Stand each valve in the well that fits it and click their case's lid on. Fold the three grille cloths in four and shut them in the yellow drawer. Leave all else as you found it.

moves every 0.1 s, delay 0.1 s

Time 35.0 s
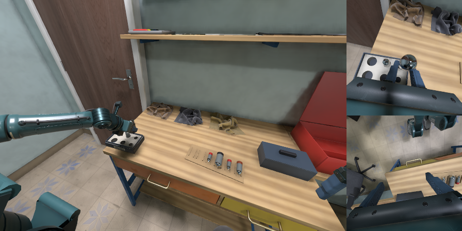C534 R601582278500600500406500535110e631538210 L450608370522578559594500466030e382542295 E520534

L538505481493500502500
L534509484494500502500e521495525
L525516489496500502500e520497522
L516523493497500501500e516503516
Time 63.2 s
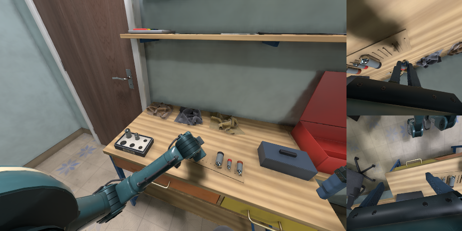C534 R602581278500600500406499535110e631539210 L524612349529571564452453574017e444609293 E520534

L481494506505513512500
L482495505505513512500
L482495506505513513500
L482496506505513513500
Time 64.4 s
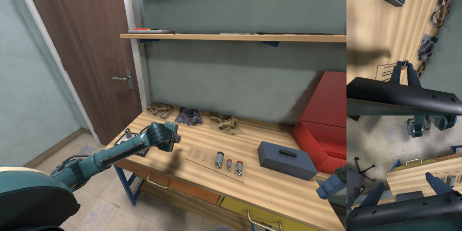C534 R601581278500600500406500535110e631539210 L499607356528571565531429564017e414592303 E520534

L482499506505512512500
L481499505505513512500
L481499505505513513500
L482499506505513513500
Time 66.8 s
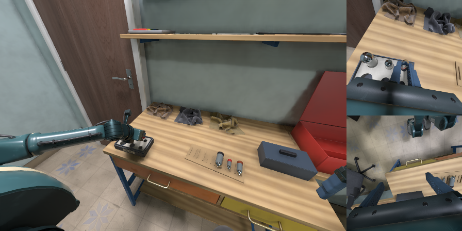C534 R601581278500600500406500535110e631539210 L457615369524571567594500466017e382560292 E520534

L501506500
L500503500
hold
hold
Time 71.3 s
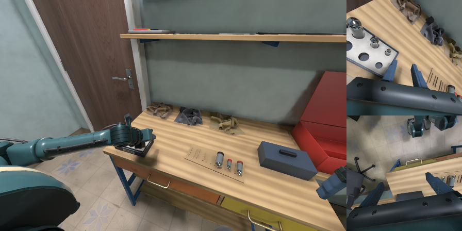C534 R601581278500600500406500535110e631539210 L472609357525571566594465502038e388569296 E520534

L521496494495486487500
L520497494495487487500
L520498493495487487500
L521498493495486487500
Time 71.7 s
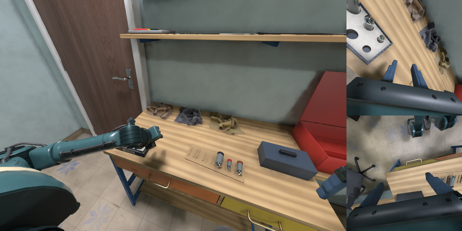C534 R601581278500600500406500535110e631539210 L481607354526571566582448523038e396577299 E520534

L521498494495487487500
L520498494495487487500
L520499494495487487500
L521499494495486487500
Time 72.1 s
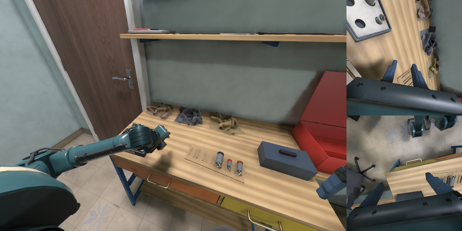C534 R601581278500600500406500535110e631539210 L490606351526571565564436543038e405586301 E520534

L521499493495486487500
L520500493495487487500
L520500494495487487500
L521501494495487487500
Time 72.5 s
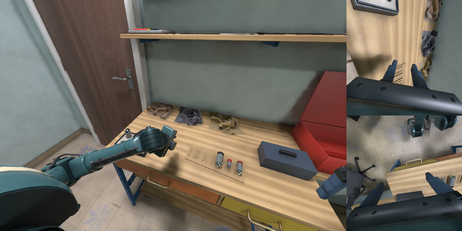C534 R601581278500600500406500535110e631539210 L499606348527571565540430559038e416594302 E520534

L521501493494487487500
L520502493494487487500
L520502494495486487500
L521502494495486487500
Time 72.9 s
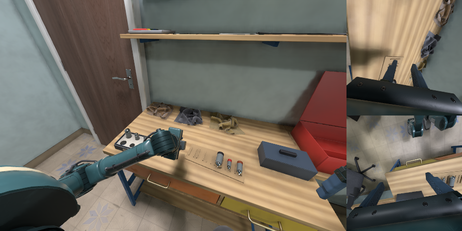C534 R601581278500600500406500535110e631539210 L508607346528571565513430571038e427601299 E520534

L521503493495487487500
L521503493495487487500
L520504494494487487500
L520504494494487487500
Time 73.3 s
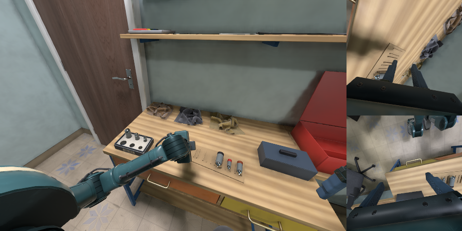C534 R601581278500600500406500535110e631539210 L517608343528571565484437576038e439607295 E520534

L520505493494487487500
L521505493495486487500
L521505493495486487500
L521505494494487488500
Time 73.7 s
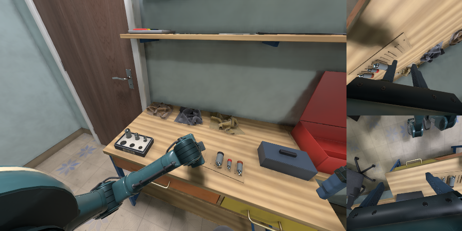C534 R601581278500600500406500535110e631539210 L526610340529571565457449575038e449611289 E520534

L520506494494487488500
L520506493495487487500
L521506493495487487500
L520506494494487487500
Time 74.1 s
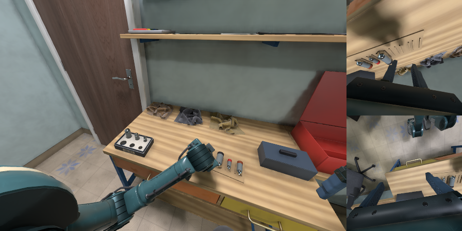C534 R601581278500600500406500535110e631539210 L535612337529571564435466568038e459613282 E520534

L520506494494487487500
L520507493494487487500
L520508494495487488500e515499491
L519509495495488489500e510497500
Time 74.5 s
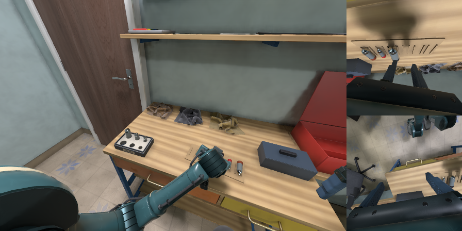C534 R601581278500600500406500535110e631539210 L544615334530571564418486555038e467613276 E520534

L516510498496491491500e505497506
L512511501497493493500e501497508
L508512502498496496500e499498505
L505511503499499498500
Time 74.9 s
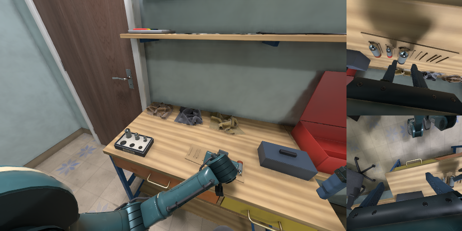C534 R601581278500600500406500535110e631539210 L550620334530571564410499544038e468612278 E520534

L502507503
L501504502
L500502501500500500500
L500500500
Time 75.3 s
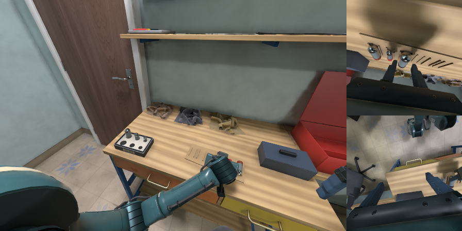C534 R601581278500600500406500535110e631539210 L551623335531571563410500544038e468612278 E520534

hold
hold
L501501500
L501502501
L502505503
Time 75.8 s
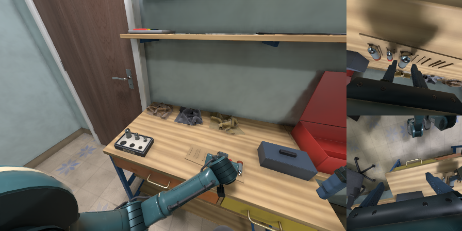C534 R601581278500600500406500535110e631539210 L552623335531571563410500544038e468612278 E520534

L503507506
L503508507
L503509507
L504509507
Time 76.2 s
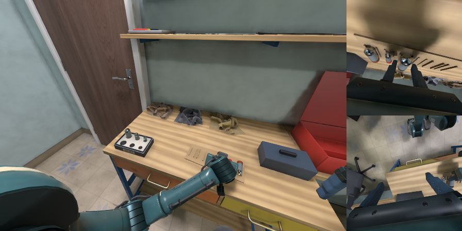C534 R601581278500600500406500535110e631539210 L553627338531571564410500543038e469612279 E520534

L504507506
L502505504
L501503502
hold
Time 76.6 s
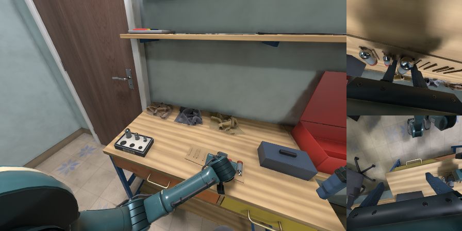C534 R601581278500600500406500535110e631539210 L554629340531571564410500544038e469611279 E520534

hold
hold
L500500500500500500497
hold
L500500500500500500497
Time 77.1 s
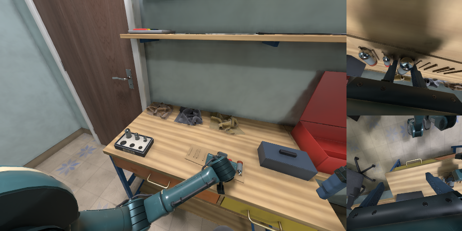C534 R601581278500600500406500535110e631539210 L554629340531571564410500544035e470611279 E520534

hold
L500500500500500500497
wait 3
L500498500
L500496500500500500497
L499490499
L498485499
L496482499501502502500
